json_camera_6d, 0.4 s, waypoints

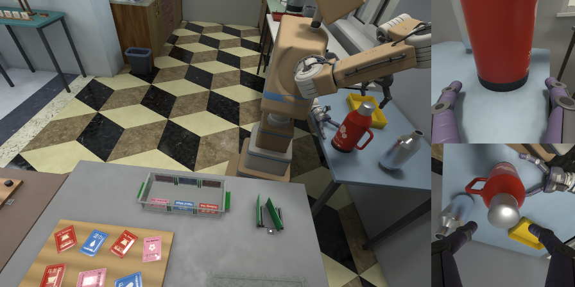R 674 -190 934, 24 61 76, -32 -69 65, 79, tips 0 -48 146, 0 47 146. L 638 -49 1163, 33 80 -50, -93 21 -29, 126, tips 0 73 146, 0 -73 147. Base. Camera 1552, 6 -71 -71
{"right": {"position": [0.674, -0.190, 0.934], "rotation": [-0.917, 0.398, -0.030, -0.319, -0.686, 0.654], "gripper": 0.079, "thumb": [0.000, -0.048, 0.146], "index": [0.000, 0.047, 0.146]}, "left": {"position": [0.638, -0.049, 1.163], "rotation": [0.123, -0.562, -0.818, -0.934, 0.212, -0.286], "gripper": 0.126, "thumb": [0.000, 0.073, 0.146], "index": [0.000, -0.073, 0.147]}, "base": [0.000, 0.000, 0.000]}

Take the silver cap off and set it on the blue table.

{"right": {"position": [0.673, -0.166, 0.959], "rotation": [-0.919, 0.393, -0.022, -0.308, -0.683, 0.662], "gripper": 0.064, "thumb": [0.000, -0.040, 0.146], "index": [0.000, 0.039, 0.146]}, "left": {"position": [0.656, -0.011, 1.141], "rotation": [0.122, -0.563, -0.818, -0.934, 0.212, -0.286], "gripper": 0.114, "thumb": [0.000, 0.066, 0.146], "index": [0.000, -0.064, 0.147]}, "base": [0.000, 0.000, 0.000]}
